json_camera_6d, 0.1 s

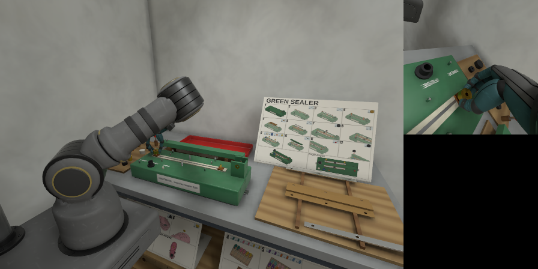R -192 65 853, 3 94 34, -99 -3 16, 17, tips 13 24 104, 20 55 106, 5 52 105. Base. Camera 437, -3 -94 -34
{"arm": {"position": [-0.192, 0.065, 0.853], "rotation": [-0.161, 0.344, -0.925, -0.986, -0.026, 0.162], "gripper": 0.017, "thumb": [0.013, 0.024, 0.104], "index": [0.020, 0.055, 0.106], "middle": [0.005, 0.052, 0.105]}, "base": [0.000, 0.000, 0.000]}

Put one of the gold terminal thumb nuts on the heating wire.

{"arm": {"position": [-0.191, 0.067, 0.854], "rotation": [-0.161, 0.344, -0.925, -0.986, -0.026, 0.162], "gripper": 0.003, "thumb": [0.014, 0.034, 0.101], "index": [0.019, 0.049, 0.104], "middle": [0.005, 0.049, 0.104]}, "base": [0.000, 0.000, 0.000]}
